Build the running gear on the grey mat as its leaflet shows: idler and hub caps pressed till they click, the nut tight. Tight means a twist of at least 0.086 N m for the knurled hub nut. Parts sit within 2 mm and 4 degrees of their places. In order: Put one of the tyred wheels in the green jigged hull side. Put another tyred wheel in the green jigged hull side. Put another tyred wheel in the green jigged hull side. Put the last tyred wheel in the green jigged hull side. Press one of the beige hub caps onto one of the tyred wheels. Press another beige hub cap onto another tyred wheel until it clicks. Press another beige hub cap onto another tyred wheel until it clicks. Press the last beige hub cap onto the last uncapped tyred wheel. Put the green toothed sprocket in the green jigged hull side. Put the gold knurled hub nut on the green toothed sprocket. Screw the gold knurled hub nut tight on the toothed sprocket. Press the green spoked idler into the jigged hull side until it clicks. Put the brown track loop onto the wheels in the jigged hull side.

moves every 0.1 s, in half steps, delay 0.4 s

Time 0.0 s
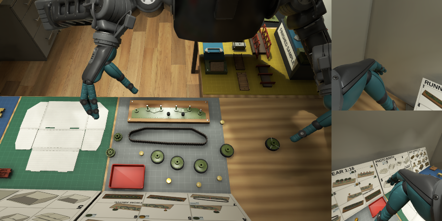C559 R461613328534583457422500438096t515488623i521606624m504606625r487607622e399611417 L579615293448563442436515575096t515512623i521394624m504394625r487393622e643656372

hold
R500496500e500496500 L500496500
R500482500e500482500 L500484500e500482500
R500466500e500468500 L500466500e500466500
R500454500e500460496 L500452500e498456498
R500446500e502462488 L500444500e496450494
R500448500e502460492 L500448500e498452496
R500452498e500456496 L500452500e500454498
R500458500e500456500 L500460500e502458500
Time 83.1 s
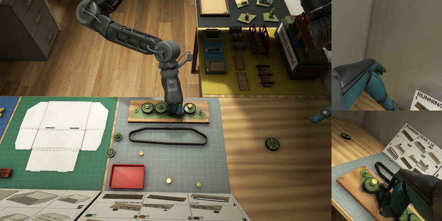C559 R502678362501600495513495401014t517527606i518567608m507544572r490540565e422631440 L579593293447563442436515575096t515512623i521394624m504394625r487393622e629622401

hold
R500498500
Rt500502500i500498500
Rt500505500i501495500
hold
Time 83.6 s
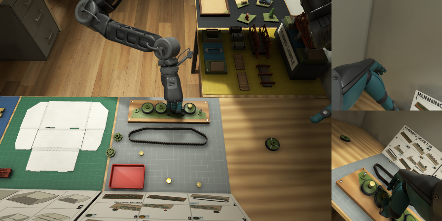C559 R502674363501600495513495401014t517527606i517567608m507543574r490540566e421630440 L579593293447563442436515575096t515512623i521394624m504394625r487393622e629622401

Ri501495500
Rt500502500i500495500
Ri500495500
Rt500502500i500495500
Rt500503500i501495500
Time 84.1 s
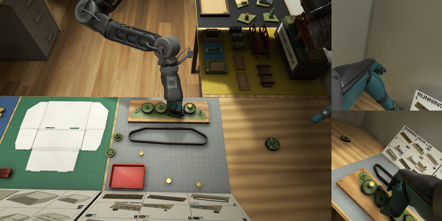C559 R502674363501600495513495401008t517530606i518563608m507543574r490540566e421630440 L579593293447563442436515575096t515512623i521394624m504394625r487393622e629622401

Rt500504500i501495500
Rt500504500i501495500
Rt500503500
Rt500503500
Rt500504500
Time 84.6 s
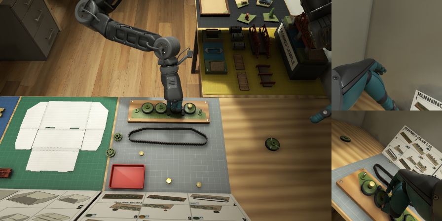C559 R502674363501600495513495401001t517534606i519556608m507543574r490540566e421630440 L579593293447563442436515575096t515512623i521394624m504394625r487393622e629622401

Rt500505500
Rt500501499i500499499
Rt501503497i501496497m500500499r500500499
Rt501507495i501492495m500500497r500500497
Rt502511494i502489493
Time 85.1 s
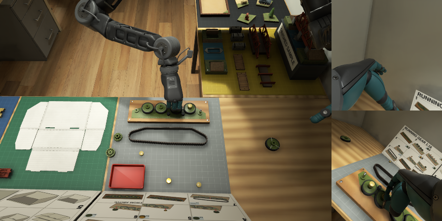C559 R502674363501600495513495401000t517539607i519552609m507543574r490540566e421630440 L579593293447563442436515575096t515512623i521394624m504394625r487393622e629622401

R500504500m500500497r500500497
R500508500i502491494m500500497r500500497
R500510500t502511494m500500497r500500497
R500510500m500500497r500500497
R500514500m500500497r500501497
R498516500m500500497
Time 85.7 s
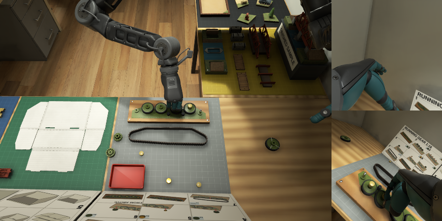C559 R502674363501600495513495401000t517540606i519550607m507544570r490541562e421630440 L579593293447563442436515575096t515512623i521394624m504394625r487393622e629622401

R498520500m500500497r500501498
R498522500r500501498
R500500500500500500500m500501498
Rr499501499
hold
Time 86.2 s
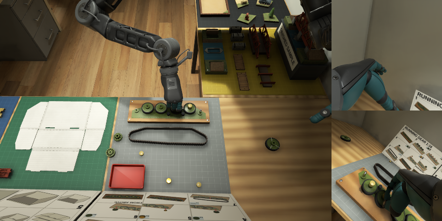C559 R502675362502600495514495401000t517540605i520550607m507544565r490541558e421630441 L578593293447563442436515575096t515512623i521394624m504394625r487393622e629622401

hold
hold
hold
R498502500502500502500t502510494
Rt501505497i501497497m500500502r501499502
Rt500495500i499508500m500499504r501499505
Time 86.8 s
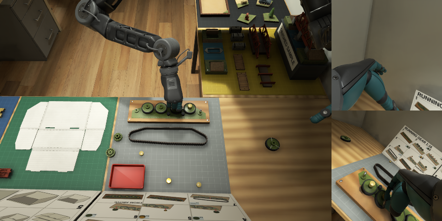C559 R502675362502600495514494401000t517540606i519550607m507545563r489543556e421630441 L579593293447563442436515575096t515512623i521394624m504394625r487393622e629622401

Rt500488502i498516501m499499509r501497507
R500500500t500488500i498515501m499501507r500498507
Rt500488501m500500506r500499505
Rt500495500
Rt500499500m500499502
Rt500501500
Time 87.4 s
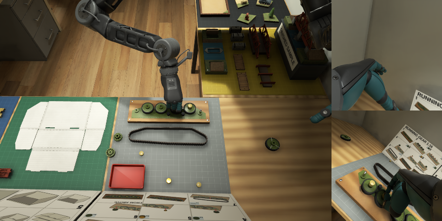C559 R501675362501600495514495401000t517537605i519558607m507543568r490541561e422630440 L579593293447563442436515575096t515512623i521394624m504394625r487393622e629622401

R500498500
R500496500
R496484496500504500500t500499500
R492472488500510500500
R483480474500520500500
R475496465500532502500
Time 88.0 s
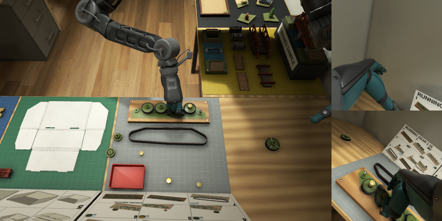C559 R501675362501600495514495401013t517527606i518567608m506543574r490540566e422630440 L579593293447563442436515575096t515512623i521394624m504394625r487393622e629622401

R469506459500538502500
R467508457498540502500
R467510457498540502500
R469510457498538500500
R469510457500538500500e525506475
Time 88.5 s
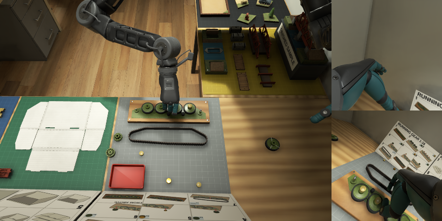C559 R498671358500600496499496400014t518526606i518567608m506543574r490540566e423631438 L579593293447563442436515575096t515512623i521394624m504394625r487393622e629622401

R467508457500538502500
R467508457498538502500
R467510459498538502500
R467510459500538502500
R469508455500538502500
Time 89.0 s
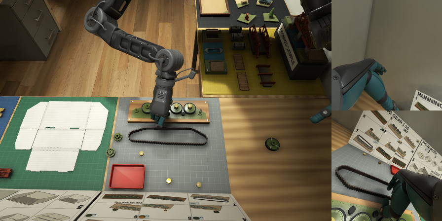C559 R489674346498600496464496407014t518526606i518567608m506543574r490540566e430635432 L579593293448563442436515575096t515512623i521394624m504394625r487393622e629622401

R469508457498538502500
R469508459498538502500
R465512457500536502500
R465514453498532500500
R467514457498524500500
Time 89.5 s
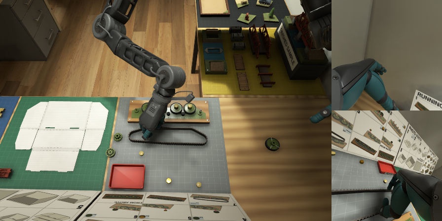C559 R480676335496600497434495425014t517526606i518567608m506543574r490540566e440636425 L579593293448563442436515575096t515512623i521394624m504394625r487393622e629622401

R471512465498518502500
R483508480500510502500
R496502492
hold
hold
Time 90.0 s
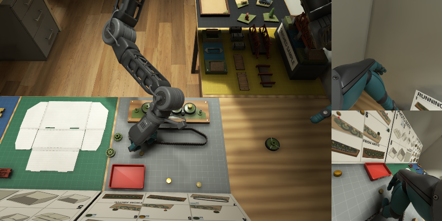C559 R471680323495600498414495449014t518526606i518567608m506543574r490540566e450635417 L579593293448563442436515575096t515512623i521394624m504394625r487393622e629622401

hold
R498518494498500498500
R498534490e504502500
R498534494498500498500e504502500
R500524496
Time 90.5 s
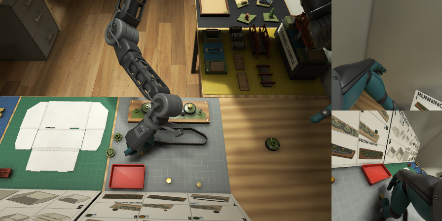C559 R469681321494600499412494452014t517526606i518567608m506543574r490540566e452634415 L579593293447563442436515575096t515512623i521394624m504394625r487393622e629622401

hold
hold
R500500500
hold
Rt500505500i500495500
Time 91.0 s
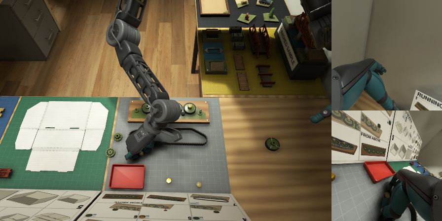C559 R469688319496600497412495453014t517526606i518567608m506543574r490540566e453635415 L579593293447563442436515575096t515512623i521394624m504394625r487393622e629622401

hold
Ri500495500
Rt500502500i501495500
Rt500502500i501495500
Rt500502500i501495500
R500502500t500499499i500499499
Rt500502499i500498498m500500499r500500499
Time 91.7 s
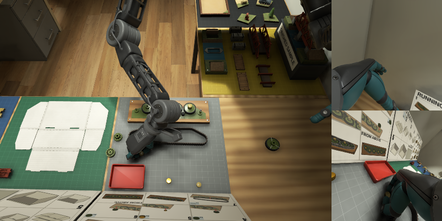C559 R469688319496600497412495452007t517531606i518562608m506543574r490540566e453635415 L579593293447563442436515575096t515512623i521394624m504394625r487393622e629622401

R500504500t501505498i501496497m500500497r500500497
hold
R498504500t501505498i501493497m500500497r500500497
Rm500500497r500500497
Rm500500497
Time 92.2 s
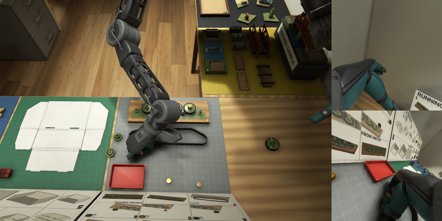C559 R469688319496600497412495452004t517532606i518559607m506543573r490540565e453635415 L579593293447563442436515575096t515512623i521394624m504394625r487393622e629622401

Rm500500497r500500497
hold
Rm500500497r500501497
hold
R500496502m500500497
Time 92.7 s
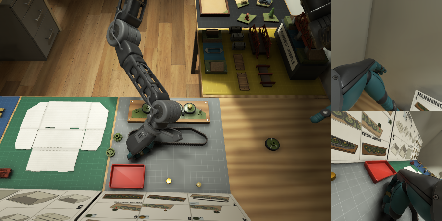C559 R469688319496600497412495452003t517533606i518559607m506543568r490540560e454635415 L579593293447563442436515575096t515512623i521394624m504394625r487393622e629622401

R500478506m500501498r500501499
R500458514500498500500
R503456540500486500500
R506464570502472500500m500501499r499501499
R507474590502464500500
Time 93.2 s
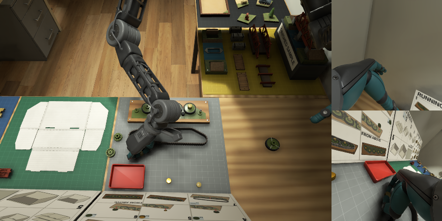C559 R469687319496600497412495452003t518533606i518559607m506543564r490541557e453635415 L579593293447563442436515575096t515512623i521394624m504394625r487393622e629622401

R509478596502464500500e416496571
R509480596502464500500
R509482596502464500500
R509490596502468500500
R509496590502474498500
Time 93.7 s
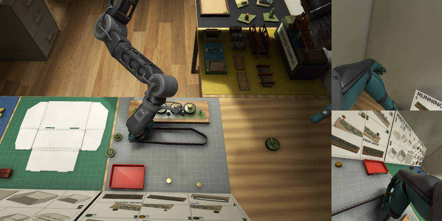C559 R470677335496600496424494436004t518533606i518559608m506545562r489543556e440637425 L579593293447563443436515575096t515512623i521394624m504394625r487393622e629622401

R506502570502482498500
R505506548502490500500
R503504524502496500500
R500502508
hold
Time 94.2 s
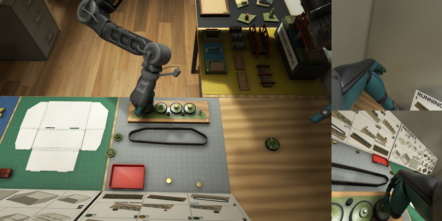C559 R472674359497600495445494417004t518533606i518559608m506545562r489543555e422632443 L579593293447563443436515575096t515512623i521394624m504394625r487393622e629622401

hold
Ri501494498
Rt499502499i500496499m500500501r500500501
Rt499501499i500497499m500499502r500500502
Rm500499503
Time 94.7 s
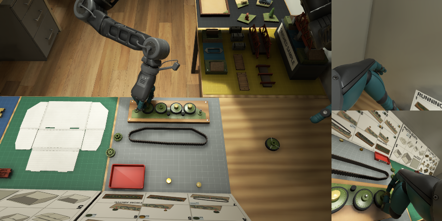C559 R473674364497600496447495415004t518533606i518559608m506545562r489543555e418631448 L579593293447563442436515575096t515512623i521394624m504394625r487393622e629622401

Ri501496498r501499502
Rm500500502
R502500500t500503498i501495497
R502504500t500504498i501494497m500500499r500500499
R504508498t500505497m500501498r500501498
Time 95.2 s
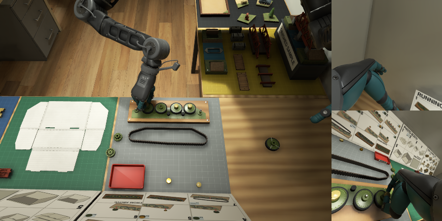C559 R473674364497600496447495415004t517533606i518559608m506544565r489543557e418631448 L579593293447563442436515575096t515512623i521394624m504394625r487393622e629622401

R502510498m500501498
R500510500m500500498
R500506500498498500500t500503498
R500500500500500500500t500504498m500500499
Rt500503498
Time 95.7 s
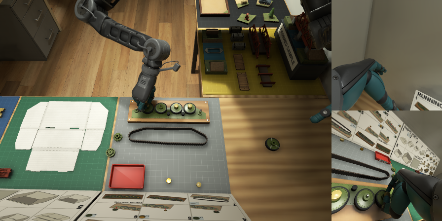C559 R473676363497600496447495415004t517533606i518559608m506545564r490542557e419631447 L579593293447563442436515575096t515512623i521394624m504394625r487393622e629622401

hold
hold
hold
hold
hold
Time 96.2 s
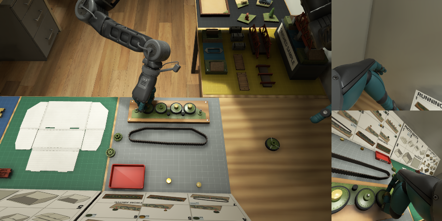C559 R473676363497600496447495415004t517533606i518559608m506545563r490543556e419632448 L579593293447563442436515575096t515512623i521394624m504394625r487393622e629622401

R500502500498498500500
R500506500
R500510500
R500510500
R500512500t501504498i501493497
R500516500t501506497i502492496
R500520500t501507497i502491496
R498518502t501507498
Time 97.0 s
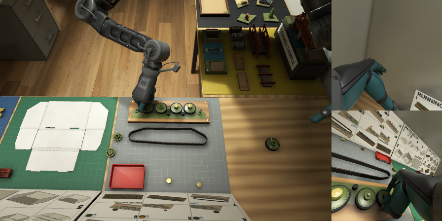C559 R473677363497600495448494415004t517533606i518559608m506545563r490543556e419632448 L579593293447563442436515575096t515512623i521394624m504394625r487393622e629622401

R500500500500500500500t501508498i501490496
Rt501508497
Ri501490495
hold
hold
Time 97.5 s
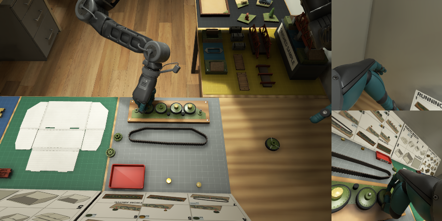C559 R474678363497600494448494415002t518534604i519558607m506545563r490543556e419632448 L578593293447563442436515575096t515512623i521394624m504394625r487393622e629622401

hold
R498502502502500500500t501507497i502492495
Rt500503499i501496498
Rt500499500i500501500
Rt499497500i499502500
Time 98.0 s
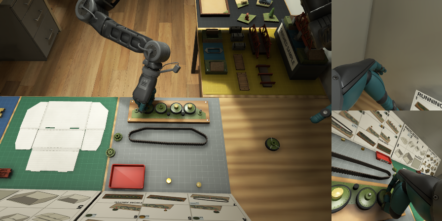C559 R474678363497600494448493415002t518534605i518558607m506545563r490543556e419632448 L579593293447563442436515575096t515512623i521394624m504394625r487393622e629622401

Rt499495500i499504500
Rt499492503i499508500m500499504r500499503
R500500500t500493501m500499506r500499505
Rt500498500m500500506r500499505
Ri500501500m500500506r500499505
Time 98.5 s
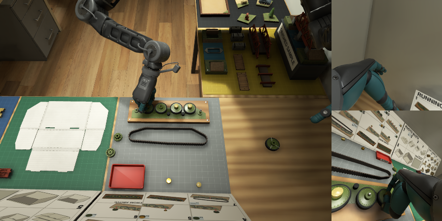C559 R474678363497600495448494415004t518533605i518560608m506545563r490543556e419632448 L579593293447563442436515575096t515512623i521394624m504394625r487393622e629622401

Rm500500505r500499505
R500498500i500499500
R500490500m500500502
R500482500
R498480502
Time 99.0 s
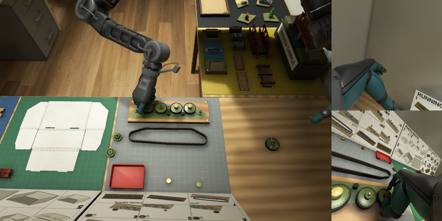C559 R473678363497600495448494415015t517526606i517568608m506544570r490541562e419632448 L579593293447563442436515575096t515512623i521394624m504394625r487393622e629622401

R496484504
hold
hold
Rt500503500i500497500
Rt500504500i500495500
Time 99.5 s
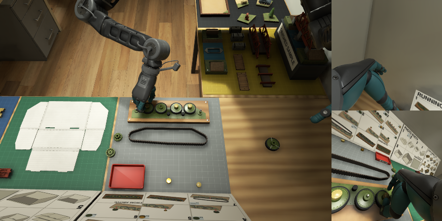C559 R473675364497600495448494415014t517527606i517567608m506544574r490541566e419631448 L579593293447563442436515575096t515512623i521394624m504394625r487393622e629622401

R500498500t500504500
Ri500495500
Rt500502500i500495500
Rt500502501i500495500
Rt500503501i500495500
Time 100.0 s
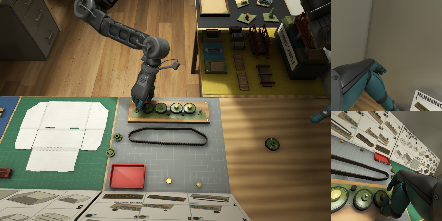C559 R473674364497600495448494415009t517530606i518564608m506544574r490541566e418631448 L579593293447563442436515575096t515512623i521394624m504394625r487393622e629622401

Rt501503500i501495500
Rt501504500i501495500
Ri501495499
Rt499503500
Rt500503500
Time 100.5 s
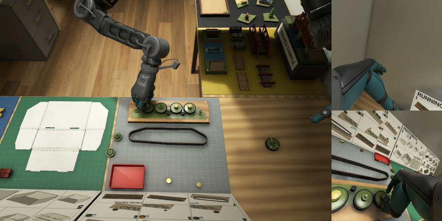C559 R473674364497600495448494415002t517533607i518557608m506544574r490541566e418631448 L579593293447563442436515575096t515512623i521394624m504394625r487393622e629622401

Rt500504499
Rt500505499
Rt500501499
Rt500503498i500496498m500500499r500500499
Rt501507495i501492495m500500497r500500497
Rt501511493i502490493m500500497
R500504500i501490494m500500497r500500497
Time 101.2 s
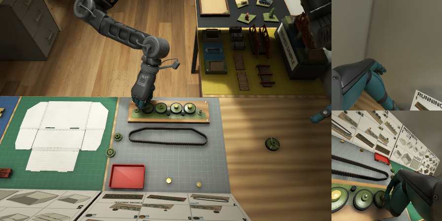C559 R473674364497600495448494415000t517540607i519552608m506544574r490541566e418631448 L579593293447563442436515575096t515512623i521394624m504394625r487393622e629622401

R500508500t502510495i500491495m500500497r500500497
R502510500m500500497r500500497
R502508500t503511494m500500497r500500497
R500510500i502491494m500500497r500501497
R500512500m500500497
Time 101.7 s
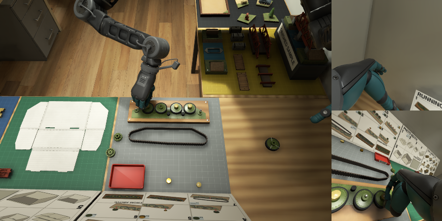C559 R473674364497600495448494415000t517540605i520550607m506544570r490541562e418631448 L579593293447563442436515575096t515512623i521394624m504394625r487393622e629622401

R500516500m500500497r500501498
R500518500
R502520500m500501498r499501498
R502500500500500500500
R502500502502500500500
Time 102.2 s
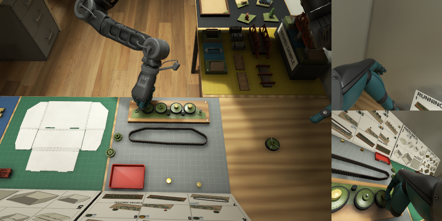C559 R473675364497600494448494415000t516540605i520550607m506544565r490542558e419631449 L578593293447563442436515575096t515512623i521394624m504394625r487393622e629622401

R500502500
hold
hold
hold
R498490500
